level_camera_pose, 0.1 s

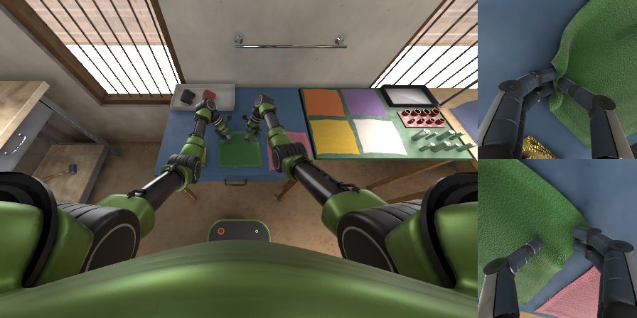R 80 795 551, 3 100 4, 73 -5 68, 41, tips 0 -29 145, 12 29 146, -12 29 146. L -78 793 543, 13 99 11, 74 -3 -67, 1, tips 0 8 143, 12 -10 145, -12 -9 145. Base. Head 0 63. Camera 1575, 0 89 45, 100 0 0
R520699388503600504573495568041t500500500i500500500m500500500 L481698386513599511574497433001t500500500i500500500m500500500 B500500500 E500500

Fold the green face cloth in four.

R519700387505600505573493568020t500512497i500490498m500490498 L481698386513599511574497433000t500493497i500506498m500506498 E501500
